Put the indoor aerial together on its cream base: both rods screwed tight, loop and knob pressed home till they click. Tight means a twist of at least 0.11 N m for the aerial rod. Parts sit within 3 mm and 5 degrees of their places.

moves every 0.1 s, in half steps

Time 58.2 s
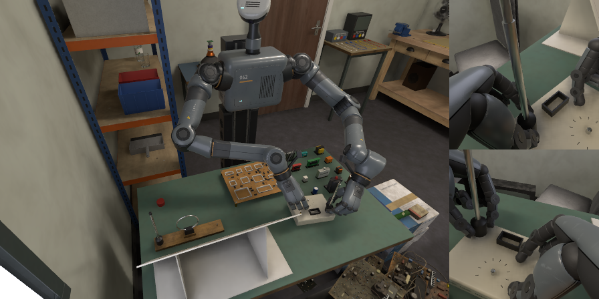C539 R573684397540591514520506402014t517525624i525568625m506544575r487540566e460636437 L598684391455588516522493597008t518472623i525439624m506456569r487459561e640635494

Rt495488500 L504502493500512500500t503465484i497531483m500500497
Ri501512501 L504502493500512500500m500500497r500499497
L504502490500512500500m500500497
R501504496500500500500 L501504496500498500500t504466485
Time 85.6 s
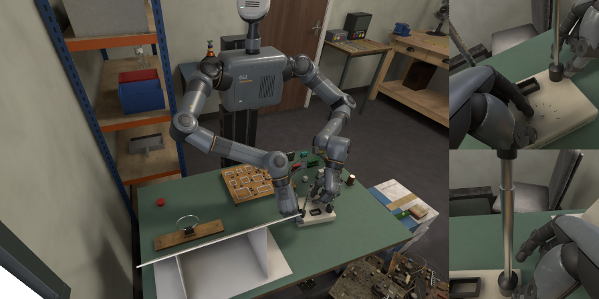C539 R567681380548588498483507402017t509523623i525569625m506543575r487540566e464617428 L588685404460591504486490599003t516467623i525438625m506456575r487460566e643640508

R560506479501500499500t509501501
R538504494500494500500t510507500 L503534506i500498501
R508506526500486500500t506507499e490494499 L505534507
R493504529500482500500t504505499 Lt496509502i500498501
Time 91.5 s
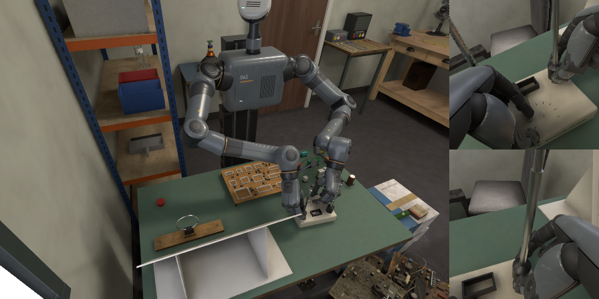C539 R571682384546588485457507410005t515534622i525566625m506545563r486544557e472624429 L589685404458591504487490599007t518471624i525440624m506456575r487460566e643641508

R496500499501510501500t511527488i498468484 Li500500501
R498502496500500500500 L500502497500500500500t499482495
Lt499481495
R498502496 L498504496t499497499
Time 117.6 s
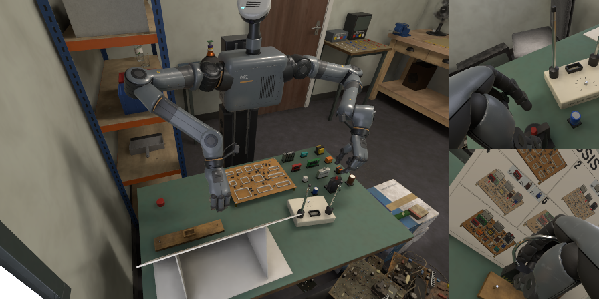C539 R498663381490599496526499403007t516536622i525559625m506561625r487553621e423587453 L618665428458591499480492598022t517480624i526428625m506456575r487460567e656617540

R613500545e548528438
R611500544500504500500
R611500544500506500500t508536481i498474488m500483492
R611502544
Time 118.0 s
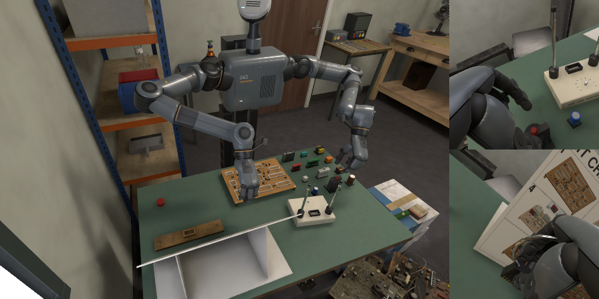C539 R520663390491599496523498403007t516536622i525559625m506561625r487553621e435594439 L618665428459591499480492598022t517480624i526428625m506456575r487460567e656616540

R611500544500504500500e590532439
R611498544499506499500e598526446
R613498545e604524454
R611500544500504500500e613522462
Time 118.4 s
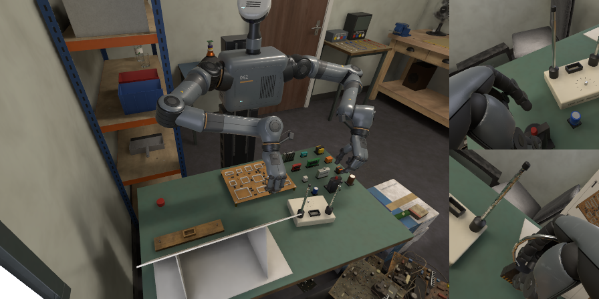C539 R547663400491599495519497402007t516536622i525559625m506560625r487553621e456601427 L618665428458591499480492598022t517480624i526428625m506456575r487460567e656616540

R607504537500504500500
R602510530499504499500
R592518518499504499500
R582524504
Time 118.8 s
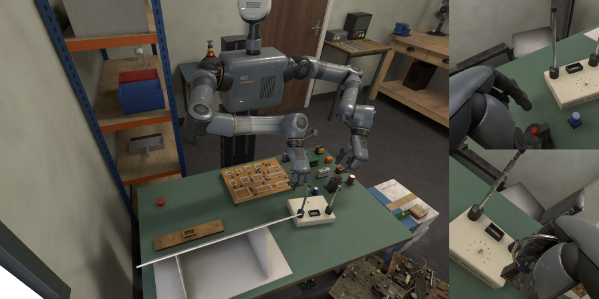C539 R570665407491599495515496401007t516536622i525559625m506560625r487553621e480606423 L618665428458591499480492598022t517480624i526428625m506456575r487460567e656617540

R563528493500502500500e565514505
R545526489e548508506
R522514493
R506504497
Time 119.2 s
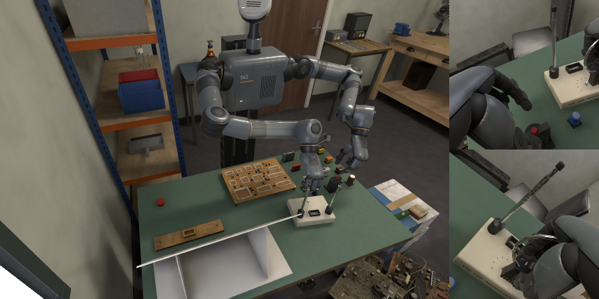C539 R581670405490599495514496401007t516536622i525559625m506560625r487553621e491609425 L618665428458591499480491598022t517480624i526428625m506456575r487460567e656616540

hold
R499500499499500499500
hold
hold
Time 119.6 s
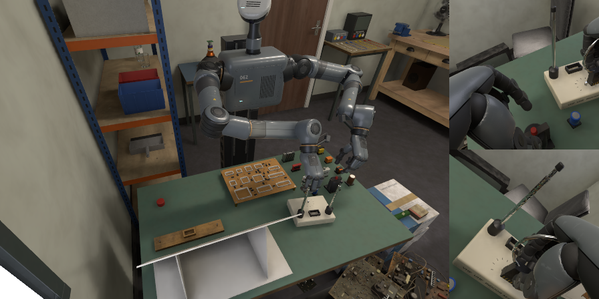C539 R581670405491599494514495401007t516536622i525559625m506560625r487553621e491609425 L618665428458591499480492598022t517480624i526428625m506456575r487460567e656616540

R504502474
R507506447500500497500
R509506433
R509508433498500496500t509536481i498474487m500483491
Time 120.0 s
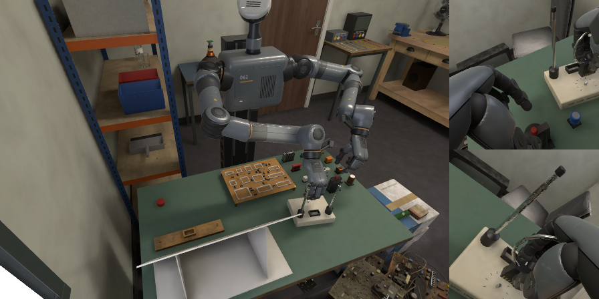C539 R582671397492599494514495401007t516536622i525559625m506560625r487553621e492609425 L618665428458591499480492598022t517480624i526428625m506456575r487460567e656616540

R510514441498500496500e510500501
R508518456
R503510476
R501504493499500499500
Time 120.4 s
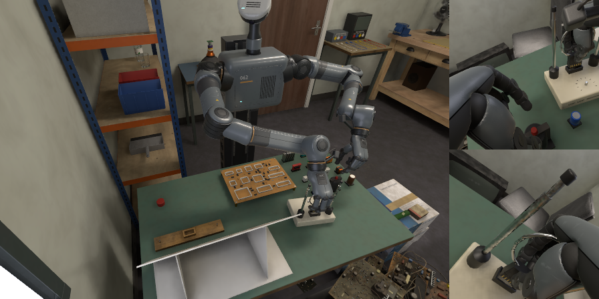C539 R584674385493600494514495401007t518536622i525559625m506559625r487553621e494610425 L618665428458591499480492598022t517480624i526428625m506456575r487460567e656617540

hold
R499500501
hold
hold
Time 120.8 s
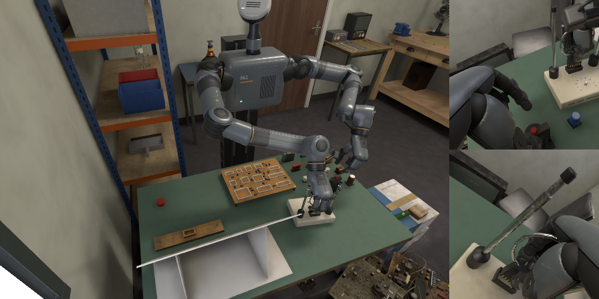C539 R584674385494600493514494401007t518536622i525559625m506559625r487553621e494610425 L618665428458591499480492598022t517480624i526428625m506456575r487460567e656617540

R497500500500498500500
R494500497501492499500
R494504497501490499500
R496508499t506536481i498473486
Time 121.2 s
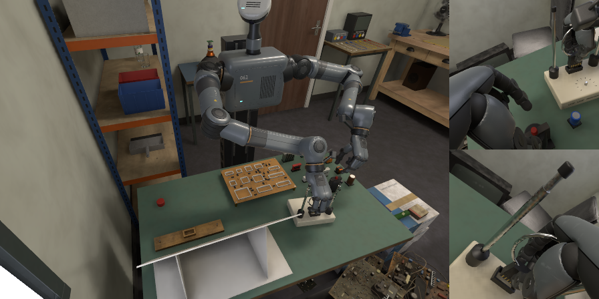C539 R583674385495600494519495402007t518536622i525559625m506559625r487553621e492610425 L618665428458591499480492598022t517480624i526428625m506456575r487460567e656617540

R500510500
R501510499
R501510501
R499510501
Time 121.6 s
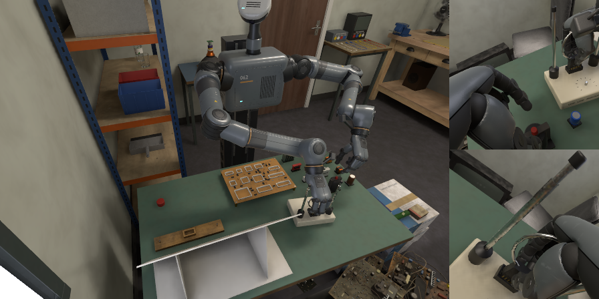C539 R583677385494600494519495402007t518535622i525559625m506559625r487553621e492611425 L618665428458591499480492598022t517480624i526428625m506456575r487460567e656617540

R499512499
R500512500
R500512500
R500510500
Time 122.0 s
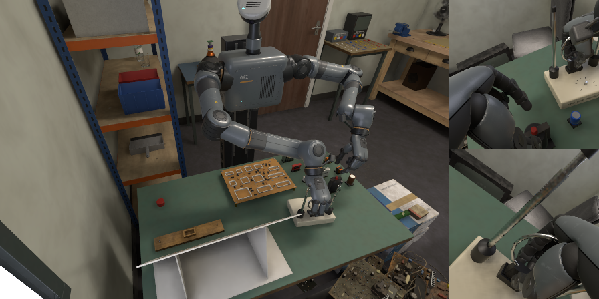C539 R583678385494600493519494402007t518535622i525559625m506559624r487553621e492612425 L618665428458591499480492598022t517480624i526428625m506456575r487460567e656617540

R497514500
R499518499
R499524499
R497528500
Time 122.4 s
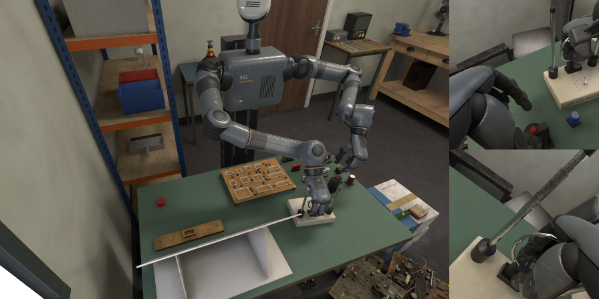C539 R583679385495600493519494402007t518535622i525559625m506559624r487553621e492613426 L617665428459591499480492598022t517480624i526428625m506456575r487460567e656617540

R497532500t505538479i498475488m500487494
R497534497
R496540499
R496544499
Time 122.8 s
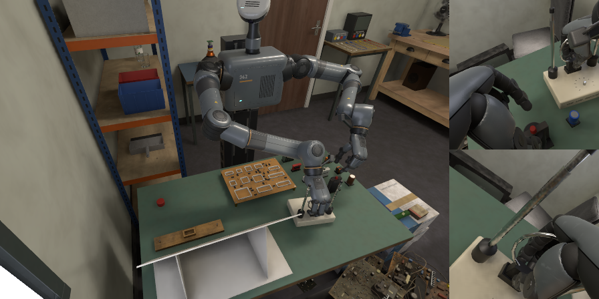C539 R583679385495600492519493402007t517536622i525559625m506559624r487553621e493614426 L617664429459591499480492598022t517480624i526428625m506456575r487460567e656617540

R503506494501500501500
hold
hold
hold
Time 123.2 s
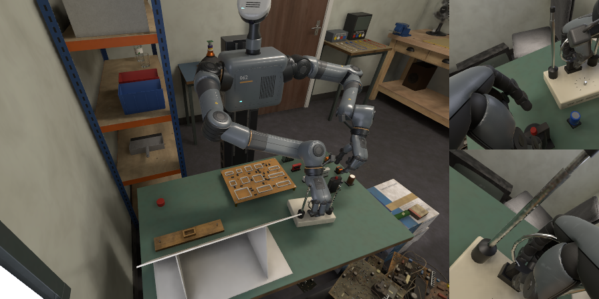C539 R584679385495600492519493402007t516536622i525559625m506559624r487553621e493613426 L617665428458591499480492598022t517480624i526428625m506456575r487460567e656617540

hold
hold
R501504496
R501500496
R501496496
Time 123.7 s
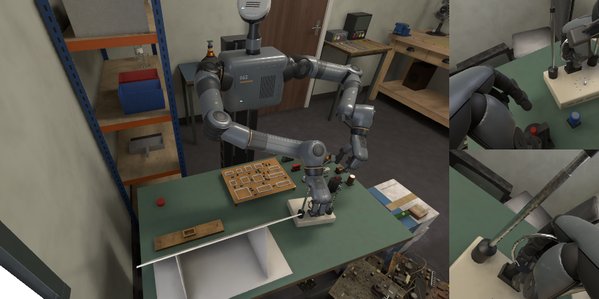C539 R584679385495600493519494402007t516535622i525559625m506559625r487553621e493613426 L617665428459591499480492598022t517480624i526428625m506456575r487460567e656617540

R501494496
hold
hold
R500494497
hold
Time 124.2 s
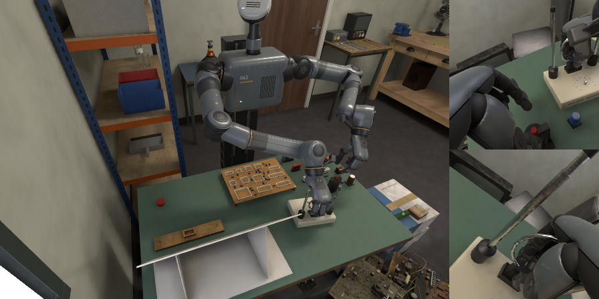C539 R584679385495600493519494402007t516536622i525559625m506560625r487553621e493613426 L618665428458591499480492598022t517480624i526428625m506456575r487460567e656617540

hold
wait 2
R500496500t505530486i498481492m500489495
Rt501511497i499493498m500496499
R499498501t500499500i500501500m500501500
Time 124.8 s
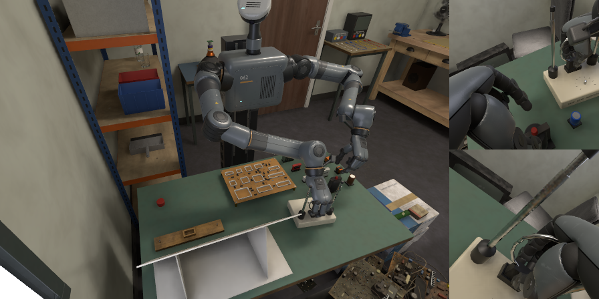C539 R584678384495600492519494402009t516534623i525560625m506560625r487553621e493613426 L618665428458591499480491598022t517480624i526428625m506456575r487460567e656616540

R499496501t500499500i500501500r500502500
R501472501t500499499i500502499m500502499r500503500
R503442503t500499499i500502499m500502499r500504500
R503420503t500495500i501505500m500505500r499506500e494458492
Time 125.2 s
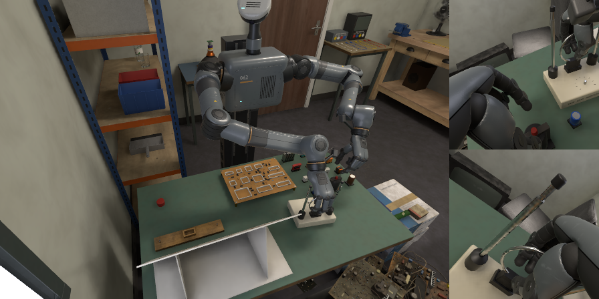C539 R584672384495600492519493402013t516533622i525562624m506562624r487556621e492611425 L618665428458591499480491598022t517480624i526428625m506456575r487460567e656617540

R504410504t500489501i501510500m500510500r499516500e495454493
R502404515500498500500t500485501i501514500m500514500r498520500e493452493
R497408533500496500500t500483501i502516500m500516500e490456493
R486414557500494500500t500487501i501512500m500512500r499514500e476458494
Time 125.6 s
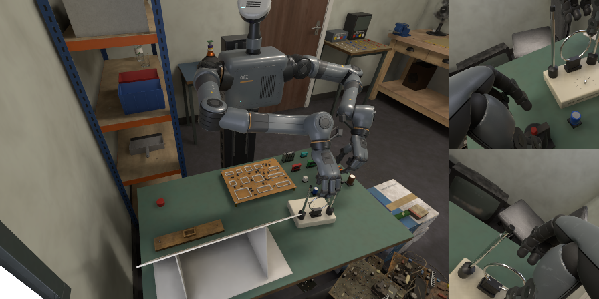C539 R584650389496600492521493402048t516515623i527580625m506580625r485577621e490601423 L618665428458591499480491598022t517480624i526428625m506456575r487460567e656616540

R468422577501490501500
R434438570500484503500
R405458549500480503500
R384480524501478501500
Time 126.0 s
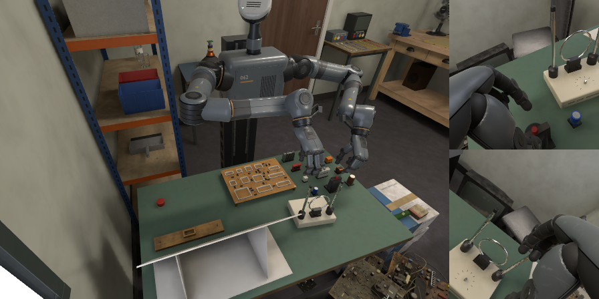C539 R569638403496600491533493406057t516510624i527583625m506584625r484584621e474594423 L618665428458591499480492598022t517480624i526428625m506456575r487460567e656617540

R376494506501478501500e361486534
R374502499501478501500e358478552
R377502499501476501500
R375502500500476503500
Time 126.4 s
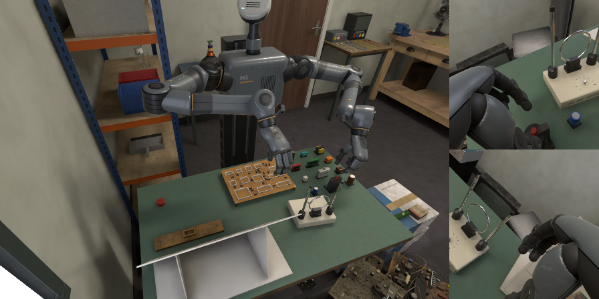C539 R541638403497600491549494413057t516510624i527583625m506584625r484584621e443591434 L618665428458591499480492598022t517480624i526428625m506456575r487460567e656617540

R383500502500478503500
R421500501501486501500e426508570
R457500499501492501500e461560535
R473502497501496501500e478584518
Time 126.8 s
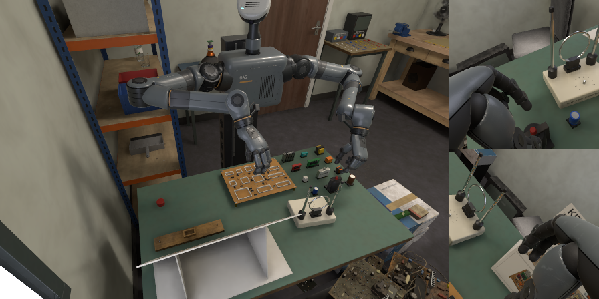C539 R526638404496600491558495419057t516510624i527583625m506584625r484584621e425593450 L617665428458591499480492598022t517480624i526428625m506456575r487460567e656617540

R474502496501498501500e485578519
R472500499500496500500e488570522
R470500500500496500500e490568523
R470500500501496501500e494568522 L499500501
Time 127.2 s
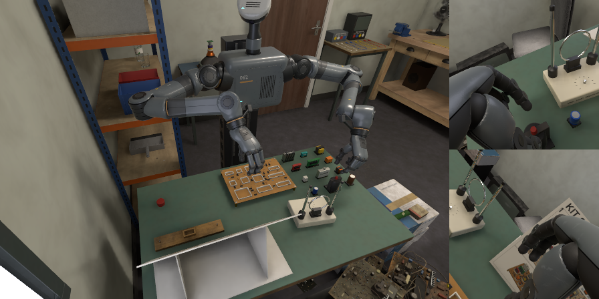C539 R520638403497600491560495420057t516510624i527583625m506584625r484584621e422609455 L617665428458591499480492598022t517480624i526428625m506456575r487460567e656617540

R473498497499496501500e498562523
R473500500500496500500e501564525
R452498500500492500500e508594542
R414500500500486503500e508610569
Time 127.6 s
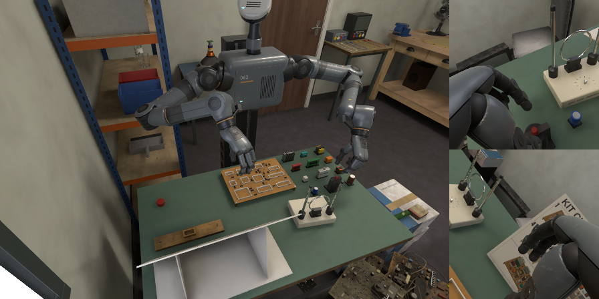C539 R511638403497600491565495424057t516510624i527583625m506584625r484584621e422626461 L618665428458591499480491598022t517480624i526428625m506456575r487460567e656616540

R384502500500480503500e488574591
R375502500500478503500e475530590
R374500502500478503500e481520580
R378498500500478503500
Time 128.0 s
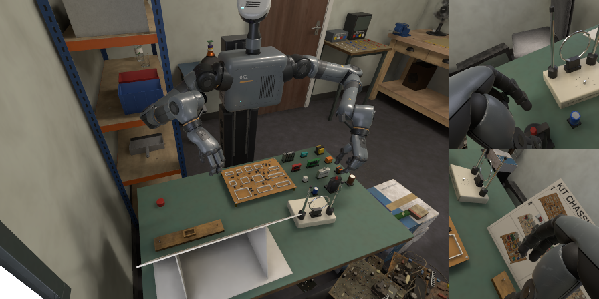C539 R484638403497600491576496435057t516510624i527583625m506584625r484584621e419637481 L617665428458591499480492598022t517480624i526428625m506456575r487460567e656616540

R378498500500476503500
R377498499501476501500
R377498499501476501500
R378498500500476503500
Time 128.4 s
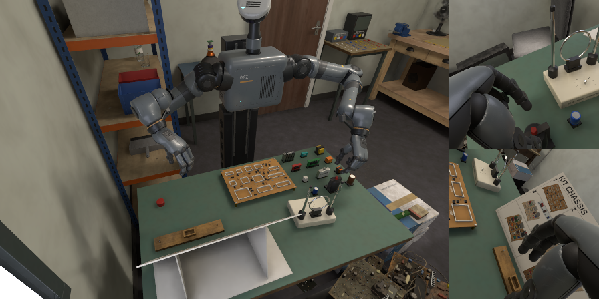C539 R457638403498600490586497450057t516510624i527583625m506584625r484584621e419640490 L618665428458591499480492598022t517480624i526428625m506456575r487460567e656616540

R381504500500478503500
R388516498501478501500
R408534497500480500500e482476514
R436554499499486501500e484480523
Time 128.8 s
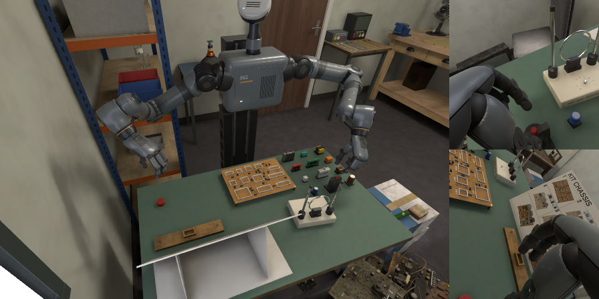C539 R435644403499600490593498463057t516510624i527583625m506584625r484584621e416637492 L618665428458591499480491598022t517480624i526428625m506456575r487460567e656617540

R462568500500492503500e497500521
R484574499e508514515
R499572499500496500500
R500570500
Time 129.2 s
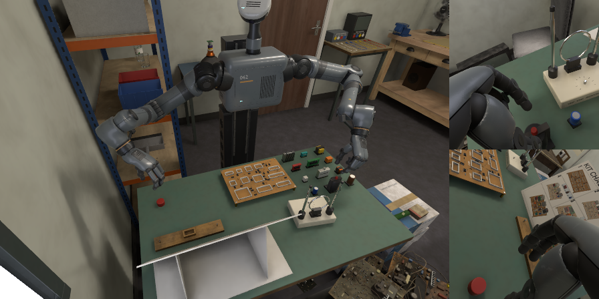C539 R431660403499600491594498467057t516510624i527583625m506584625r484584621e417639496 L618665428458591499480492598022t517480624i526428625m506456575r487460567e656616540

R500570500499498501500
R500570500500498503500
R501566501500498500500
R501558501500498500500
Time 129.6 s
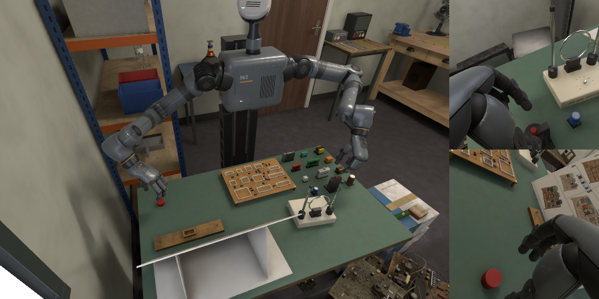C539 R431673403498600491595499468057t516510624i527583625m506584625r484584621e420643499 L618665428458591499480492598022t517480624i526428625m506456575r487460567e656616540

R500544500
R500520500
hold
hold
R500500500
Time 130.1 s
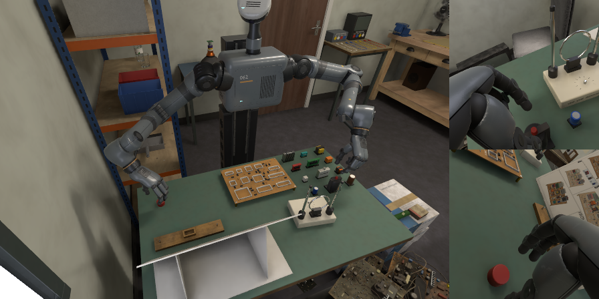C539 R431679403498600491595499469057t516510624i527583625m506584625r484584621e421644499 L618665428458591499480492598022t517480624i526428625m506456575r487460567e656616540

R500502500t500502500i500498500m500498500r500498500
R504520504t500505500i500495500m500495500r500495500
R509542508m500495500
R510552509t500504500m500496500r500496500
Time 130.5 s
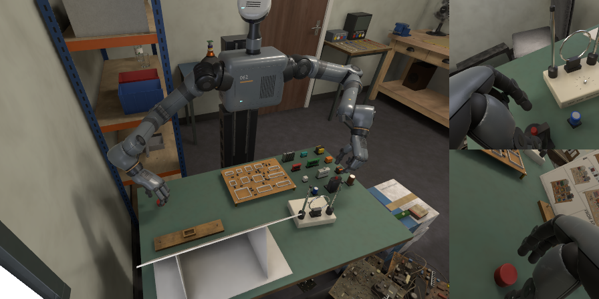C539 R433685404498600491595499469049t516514624i526579625m506579625r485579621e422645500 L618665428458591499480492598022t517480624i526428625m506456575r487460567e656616540

R510550509t501507499i500496500
R507530507499500501500t500500499i500499500
R503510503t500499500
hold
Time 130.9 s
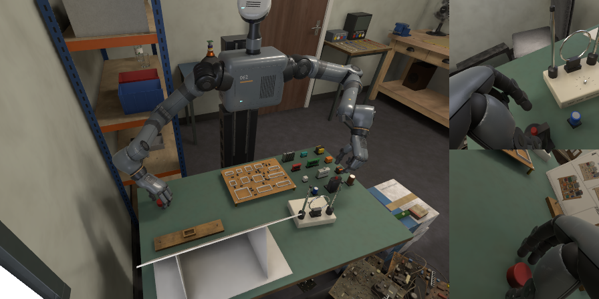C539 R434690405497599490595499469046t517515624i526578625m506578625r485578621e423647502 L618665428458591499480492598022t517480624i526428625m506456575r487460567e656616540

R500500500
Rt500502500i500498500m500498500r500497500
R500502500t500508500i499492500m500492500r501492500
R501502499t500512500i499488500m500488500r501487500
R501502499t500512500i499488500m500488500r501487500
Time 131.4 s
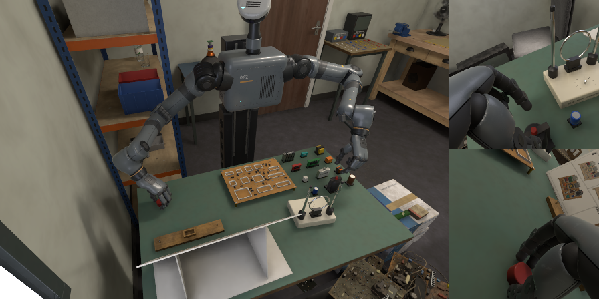C539 R434691405497599490595499469028t517524624i525568625m506569625r486568622e423648502 L618665428458591499480492598022t517480624i526428625m506456575r487460567e656616540

Rt500510500i499495500m500495500r501494499
Rt500502499m500499499r500496499
Rt501509497i500495498m500497498
Rt502516495i499490497m500494498r500498500
Rt502520494i499489497m500493498
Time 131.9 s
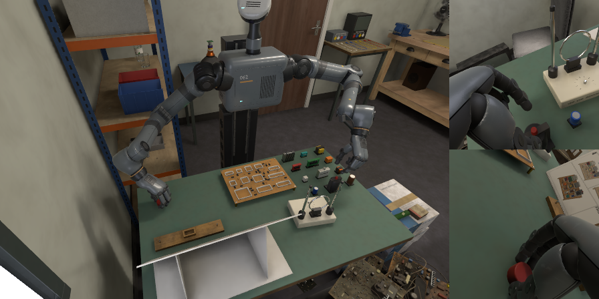C539 R434691405497599490595499469025t517526623i525566625m506568625r486562621e423648502 L618665428458591499480492598022t517480624i526428625m506456575r487460567e656616540

R500496500i499489497m500492498
R501490501t501513497i499491498m500493498r500499500
R500468500i499492498m500493498
R501442501
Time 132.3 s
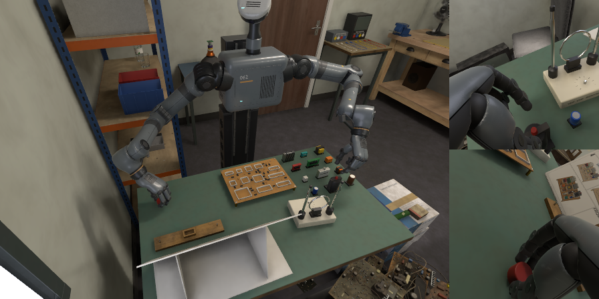C539 R434688405497599490595499469024t516526623i525566625m506568625r486561621e423647502 L618665428458591499480492598022t517480624i526428625m506456575r487460567e656616540

R520418502500496500500t502513497
R544408499501492501500
R579432499501488501500t502514497i499491498
R610468500501488499500t502516496i499490497
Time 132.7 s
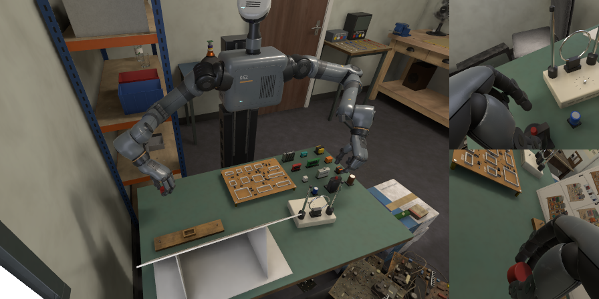C539 R444671405497599490597500474024t517526623i525566625m506567625r486560621e420644499 L618665428458591499480492598022t517480624i526428625m506456575r487460567e656616540

R626492501501488499500t502518495i499489497m500493497
R630498499500488500500t502519494m500492497
R632500501499488499500
R630500502500488497500t502519495
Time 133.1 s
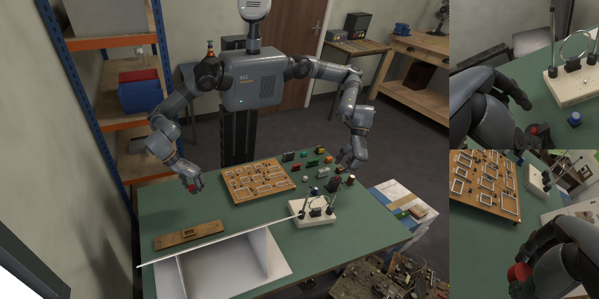C539 R472670406498599490599500483024t517526623i525566625m506567625r486560621e423646493 L618665428459591499480492598022t517480624i526428625m506456575r487460567e656616540

R629500501501488499500
R629500501501488499500
R630500499499488499500
R629500501499488499500e546520434
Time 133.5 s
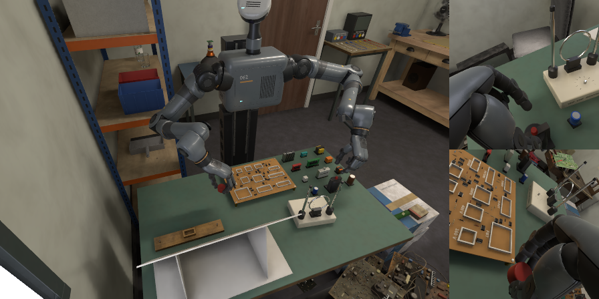C539 R500670406499600490600501492024t517526623i525566625m506567625r486560621e428648479 L618665428459591499480492598022t517480624i526428625m506456575r487460567e656616540

R630500502500488497500e557522431
R632500501500488497500e564520429
R629500501499490499500e570516431
R629498501499490499500e579512434
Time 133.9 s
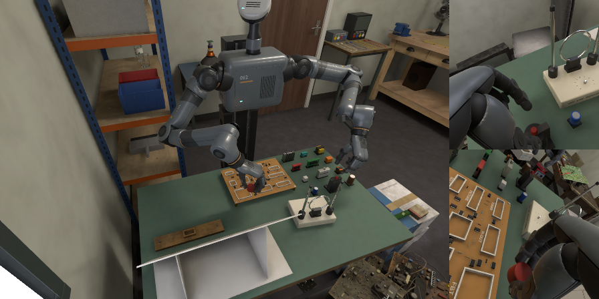C539 R529670406499600490600501500024t517526623i525566625m506567625r486560621e442652464 L618665428459591499480492598022t517480624i526428625m506456575r487460567e656617540

R629498501500488497500e586508438
R630500499500488497500e593504442
R627502497500488497500e595498449
R624502494500488497500e597492456
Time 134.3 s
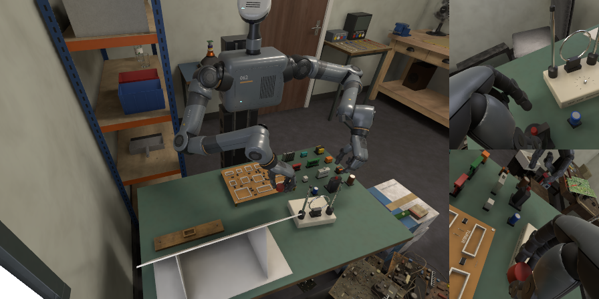C539 R557670406501600490600500509024t517526623i525566625m506567625r486560621e461652450 L618665428459591499480492598022t517480624i526428625m506456575r487460567e656617540

R608506485499492499500
R596510474499492499500
R576514469
R555514469501496499500
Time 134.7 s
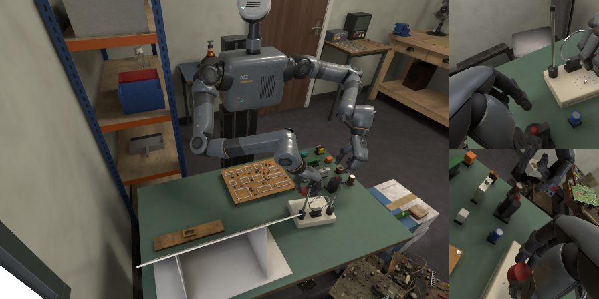C539 R578671402501599490599500515024t517526623i525566625m506567625r486560621e479648443 L618665428458591499480492598022t517480624i526428625m506456575r487460567e656616540

R529510477
hold
R500500500
hold
